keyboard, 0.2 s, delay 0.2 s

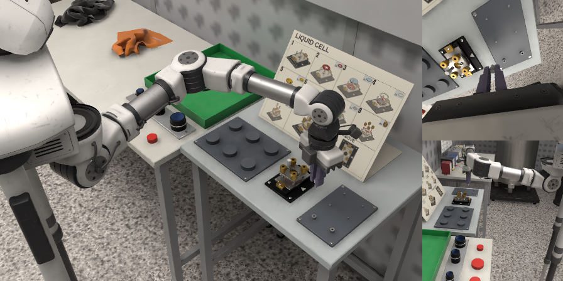R 231 893 895, 0 100 0, 47 0 -88, 10. Base. Camera 1006, -3 64 76, 100 4 0

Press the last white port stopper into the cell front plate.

> a9 f1 w26 e4 x10
